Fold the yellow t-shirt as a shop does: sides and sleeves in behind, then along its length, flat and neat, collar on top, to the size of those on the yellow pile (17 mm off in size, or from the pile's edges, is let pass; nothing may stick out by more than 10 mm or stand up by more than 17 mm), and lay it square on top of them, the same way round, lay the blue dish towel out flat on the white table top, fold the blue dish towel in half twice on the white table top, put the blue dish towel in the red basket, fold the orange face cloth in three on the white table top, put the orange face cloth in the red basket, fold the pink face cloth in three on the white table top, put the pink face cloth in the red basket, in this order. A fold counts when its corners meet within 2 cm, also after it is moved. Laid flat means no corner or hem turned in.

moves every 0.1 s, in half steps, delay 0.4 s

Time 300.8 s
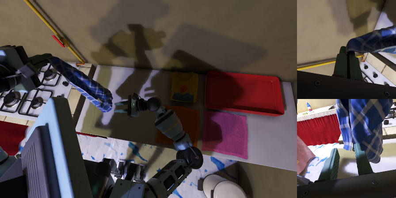C569 R437673304401516495495500600029e530683243 L412583319513557581491582443002e335585279

R500498500501500498500
hold
R500500500500500500500
hold
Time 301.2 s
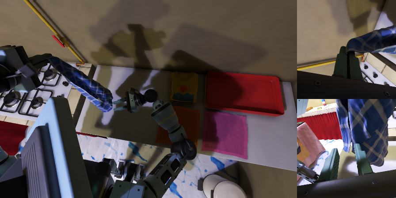C569 R436674306403517481481500598029e525682250 L412584319513557581491582443002e335585279

hold
R495500498
R487502494
R480504491
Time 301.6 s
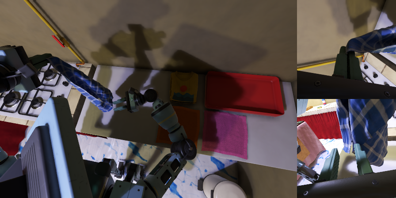C569 R436674306403517481481500598029e525682250 L412584319513557581491582443002e335585279

R477506492
R475506493
R474506495
R478506495
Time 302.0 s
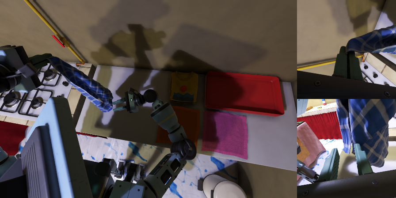C569 R435674305403517481481500598029e525682250 L412584319513557581491582443002e335585279

R486504498
R494500499
hold
R500500500
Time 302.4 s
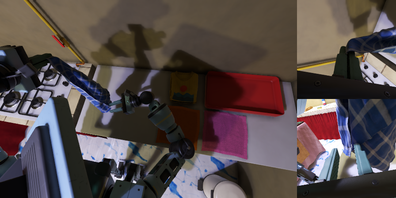C569 R429675303403517481481500598029e523684251 L412584319513557581491582443002e335585279

hold
hold
hold
hold
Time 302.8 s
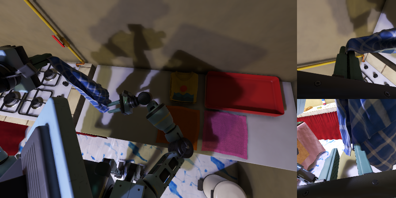C569 R427676303403517481481500598029e522684251 L412583319513557581491582443002e335585279

hold
hold
hold
hold
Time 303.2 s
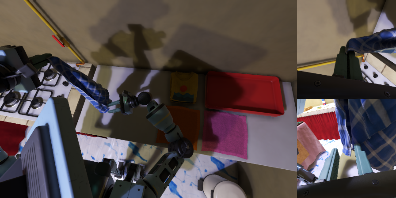C569 R427676303403517481481500598029e522684251 L412584319513557581491582443002e335585279

hold
hold
hold
hold
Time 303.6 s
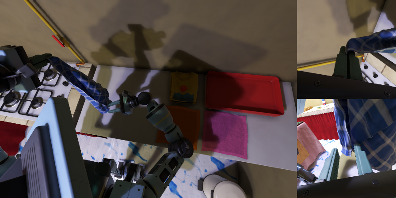C569 R427676303403517481481500598029e522684251 L412584319513557581491582443002e335585279

hold
hold
hold
hold
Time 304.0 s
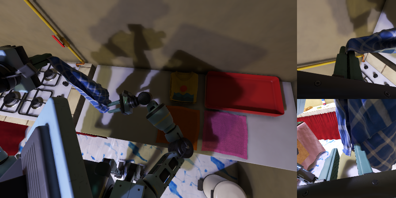C569 R427676303403517481481500598029e522684251 L412584319513557581491582443002e335585279

R498502499500500500494
R496504498
R496504498500500500494
hold
R500500500500500500494
hold
R500500500500500500497
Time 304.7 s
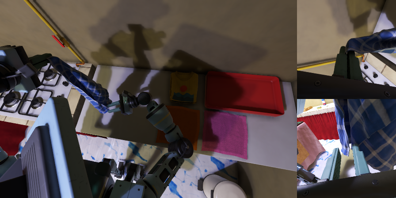C569 R427676303403517481481500598023e522684251 L412584319513557581491582443002e335585279

hold
R500500500500500500497
hold
hold
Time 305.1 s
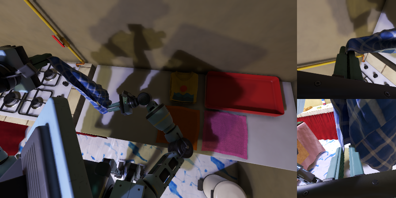C569 R427676303403517481481500598011e522685251 L412583319513557581491582443002e335585279

hold
hold
hold
R505498502500508500500 L499502502
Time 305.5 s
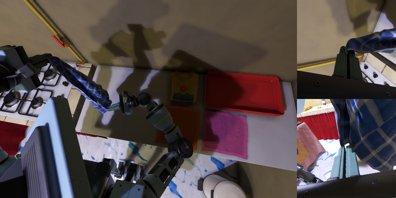C569 R427676303403517481481500598002e522685251 L412584319513557581491582443002e335585279

R512494503500518500500 L498506504
R521490503500526500500 L496510505
R525488503500532500500e546486457 L495510506
R528486506500534500500e547480453 L495512506
R528486506503534499500 L495512506
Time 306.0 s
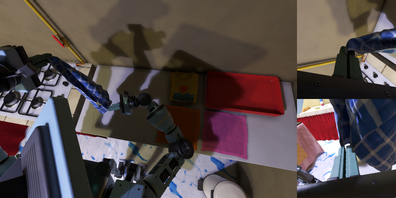C569 R428676303403517485485500599002e523685250 L412584320513557581491582443002e335585279

R530484507503536497500 L494512508
R529484509503536497500 L493514510
R530480511504534495500 L491512509
R531478514506532492500 L491514511
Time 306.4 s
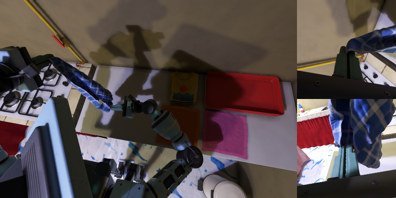C569 R433673304402517508508500600002e532682242 L411586321513557581491582443002e334586280

R533476515508532488500 L490514513
R533476515508530486500 L489514515499498502500
R532474517509530484500e523444488 L488514517
R531472518510528483500e516458494 L488514517497500501500
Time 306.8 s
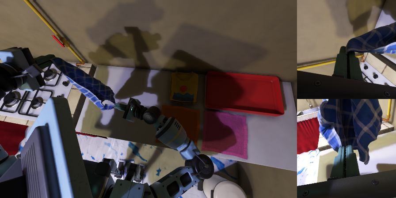C569 R439670306408520534534496594002e540676233 L409589323513557581491582443002e332588281

R530468520510528483500e507476499 L488514517
R532468521511526481500 L486514516
R532466521511524476500 L486516516
R531464523510522474500 L486518516
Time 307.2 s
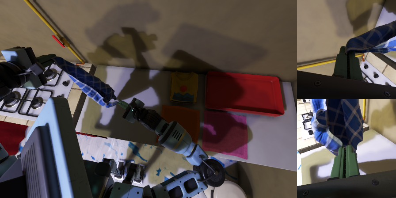C569 R445665309419526553551487585002e546664229 L407592326512558581491582443002e330590283

R530462522508520473500 L485516518498500499500
R530462520507518470500 L485516518
R529462519508516468500 L486516516497500501500
R527462519506514468500 L487516514
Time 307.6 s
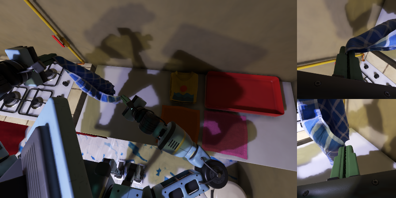C569 R453657314437533570564470571002e547659230 L404595330512559580491581442002e327593284

R525462518504512467500 L487516514
R523462517502510466500 L484516515
R522460519502508466500 L484516515498500499500
R522458519500508465500 L484518515
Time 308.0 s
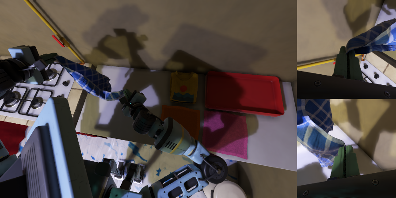C569 R459649318455541579563452561002e546654235 L401599333512560579491580441002e324596285

R522458519500506465500 L484518515497500501500
R522456519500506465500 L484518517
R523454521498506466500 L485518519497500501500
R523452521496506465500e474446528 L482520520e483510499
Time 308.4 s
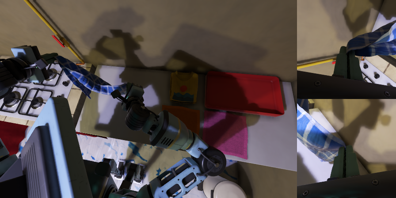C569 R465640322472549583553436556002e543646243 L398602337512560579491580440002e321599286

R522450523493504466500e472444527 L479520523497500501500
R522446525491502465500e469446525 L479520523
R520446529489500466500e464444526 L478522525497500501500
R520448529488500468500 L477526527496500500500
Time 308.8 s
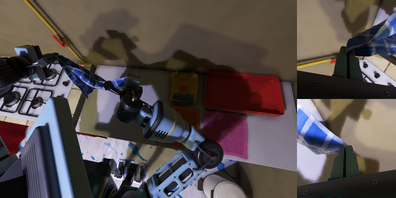C569 R469632325487554583539426555002e538637250 L395606340512562578490579439002e318602287

R516454523492502474500 L481516522
R510470516495502482500 L486514516
R506484507498500490500 L495506506
R504496502
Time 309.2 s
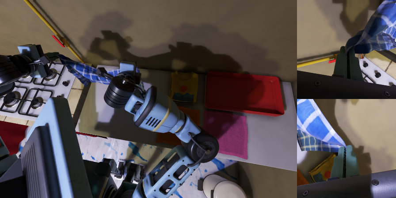C569 R474619332504562578518423560002e531625255 L390611346511563577490577437002e315604287

hold
hold
hold
hold
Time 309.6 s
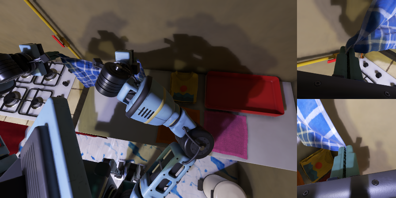C569 R476613334512564576510423563002e526618258 L387614349512564576490577437002e312607287

hold
hold
hold
hold
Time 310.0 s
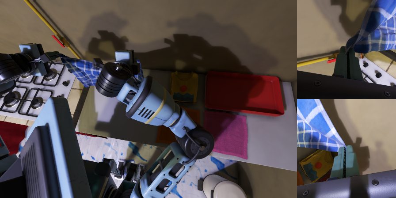C569 R476614334512564576510423563002e526618258 L388614349512564576490577437002e312607287

hold
hold
hold
hold
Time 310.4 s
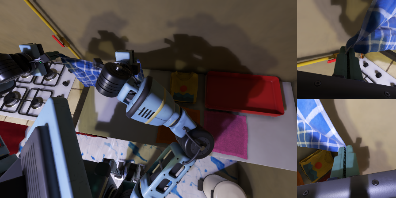C569 R476614334512564576510423563002e526618258 L388613349512564576490577437002e312607287

hold
hold
hold
L497500501
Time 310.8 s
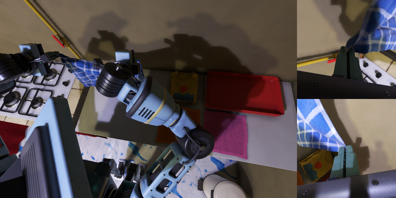C569 R476614334512564576510423563002e526618258 L388613349512564576490577437002e312607287

L496500500
L493500501
L491500500
L490500502
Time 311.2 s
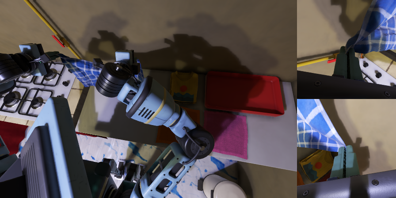C569 R476614334512564576510423563002e526618258 L388613349512564576490577437002e312607287

L490500502
L491500500
L491500500
L493500501
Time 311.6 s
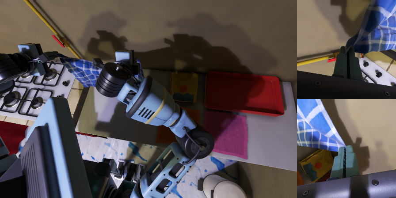C569 R476614334512564576510423563002e526618258 L386614349512564576490577437002e311607287

L493500501
L491500500
L490500502
L490500502
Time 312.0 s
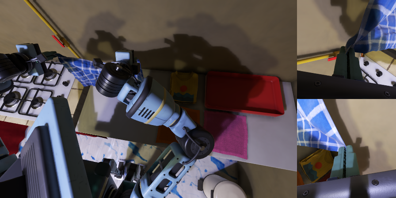C569 R476614334512564576510423563002e526618258 L384614349512564576490577437002e310608287

L491500500
L493500501
L493500501
L491500500
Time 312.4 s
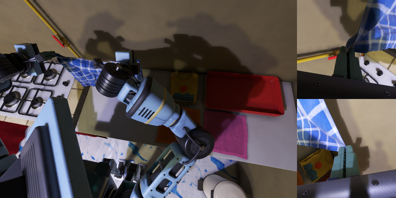C569 R476614334512564576510423563002e526618258 L382614350512564576490577437002e309608286

L491500500
L490498502
L490500502
L491500500
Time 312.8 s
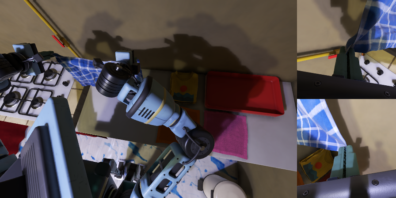C569 R476614334512564576510423563002e526618258 L381614350512564576490577437002e307609286

L493500501
L492500503
L490500502
L491500500
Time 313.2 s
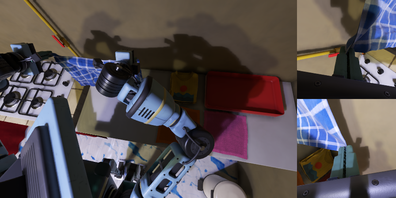C569 R476614334512564576510423563002e526618258 L378614350512564576490577437002e306609285

hold
hold
hold
hold
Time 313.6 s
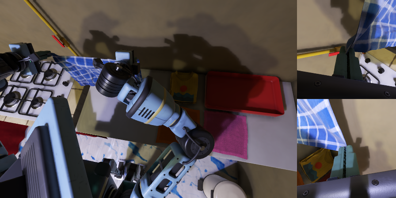C569 R476614334512564576510423563002e526618258 L377613350512564576490577437002e305610285

hold
hold
hold
hold
hold
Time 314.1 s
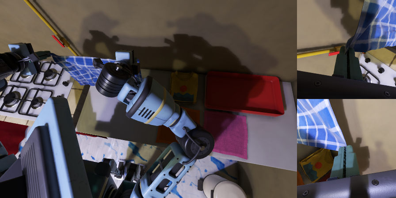C569 R476614334512564576510423563002e526618258 L376614350512564576490577437002e304610284

R501500503 L501500503
R505504513 L503504512497500501500
R508510526497500501500 L507510527
R514516542 L512516543497500501500
R516518553496500500500 L514518552497500501500
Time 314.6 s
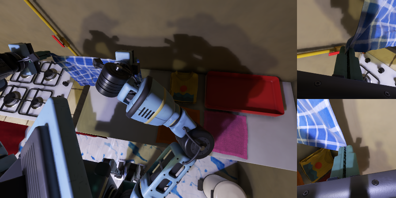C569 R476614334512564576510423563002e526618258 L376614350512564576490577437002e304610284

R518520557 L515520555496500500500e531504518
R518520557497500501500 L515520555e530502516
R517522554496500500500 L515520555497500501500
R517522554 L515520555497500501500
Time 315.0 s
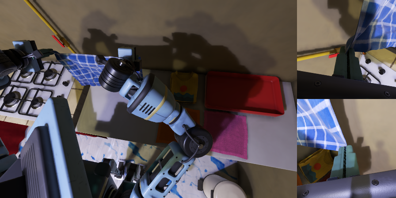C569 R478615339511565575510424564002e525620260 L378615356511565575490576435002e307611287

R516524553496500500500 L515526555496500500500
R516528551496500500500 L513530554496500500500
R513532550496500500500 L511532549496500500500
R513538545496500500500 L508538545495500502500
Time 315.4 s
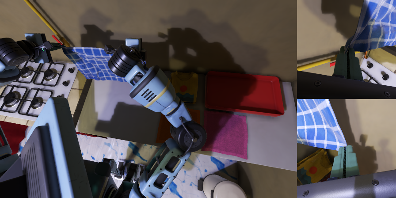C569 R482620352511568573511426567002e521622264 L381620368511568573489574433002e314612291

R510546537495500502500 L508544536495500502500
R506554527493500501500e488514512 L506552527493500501500
R502558510494500499500e503518503 L500556509493500501500
R498556490496500500500e516522494 L499558493494500499500
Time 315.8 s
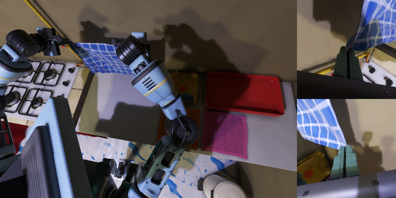C569 R485626363511570570511429570002e516624268 L384626379511570570489571430002e323615295

R496554474495500502500 L496556474496500500500
R494548464 L495550463e465514495
R495548458496500500500 L493548457496500500500e464514492
R493546457 L493546457496500500500e465514491
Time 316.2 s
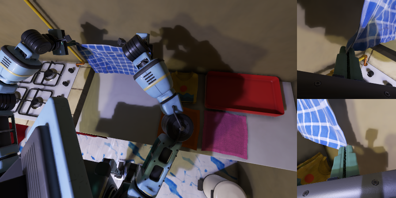C569 R487637369511574567512432573002e514627270 L385637385510574567488567427002e327619298

R493546457496500500500 L493548457496500500500
R494542455 L493542457496500500500
R495546454496500500500 L492544455
R494544455 L494544455496500500500
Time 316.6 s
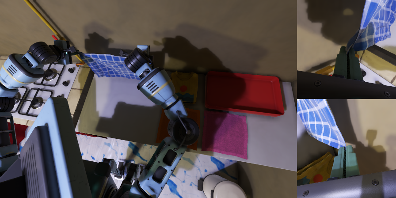C569 R486647363510575565512434574002e520633267 L384647379510575565488566426002e320624297

R493544457497498503500 L494544455
R494544455495498502500 L494544455496502500500
R494544455496500500500 L492544455
R492544455 L492544455497500501500e478512490
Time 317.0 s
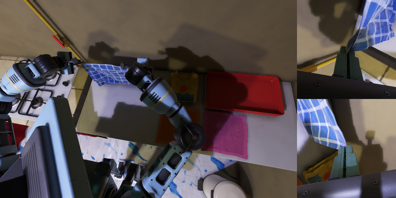C569 R484658352510577563512436576002e527638262 L383658369509577563488564424002e313627295

R494544455497500501500e518514480 L494546455495500502500e483512490
R494544455496500500500 L494544455e482514492
R494542455496500500500e515512481 L494542455496500500500e483514490
R492548455496500500500 L492546455e484516491
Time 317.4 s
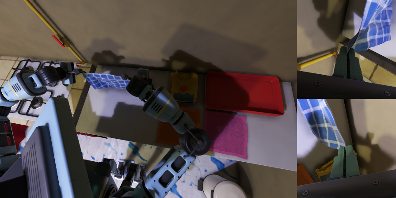C569 R483666344509578561512438578002e531643258 L381666361510578561488562423002e307632292

R493536457497500501500 L494538455497500501500
R493550453495500502500 L492550455
R494544455495500502500 L494546455496500500500
R494542455 L494542455496500500500
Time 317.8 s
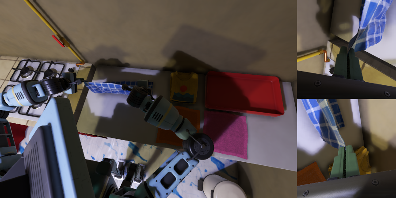C569 R481678333510580559512440579002e535648254 L379677349509580559487560421002e302635290

R494542455496500500500 L492542455496500500500
R492544455496500500500 L493544453496500500500
R492544455496500500500 L492544455496500500500
R492544455496500500500 L494544455496500500500
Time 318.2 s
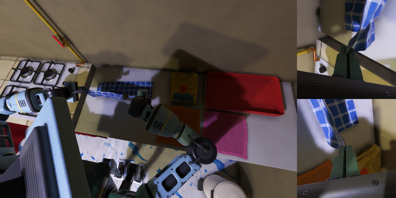C569 R480686324509582557513442581002e538650249 L378686340509581557487558420002e299638288

R494544455496500500500 L494544455495500502500
R495544454495500502500 L493544453495500502500e493512497
R495542454495500502500 L492544455496500500500
R492542455496500500500e506514487 L492542455496500500500
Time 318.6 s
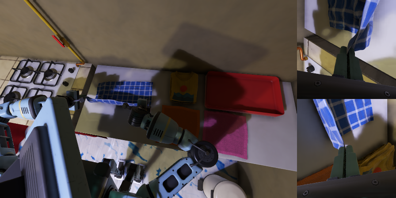C569 R478696314509583555513444582002e540654245 L376696330509583555487556418002e296643287

R492540455496500500500 L494542455496500500500
R492544455495500502500 L495544454495500502500
R493544453495500502500 L493544453495500502500
R493542453496498500500 L493542453496500500500
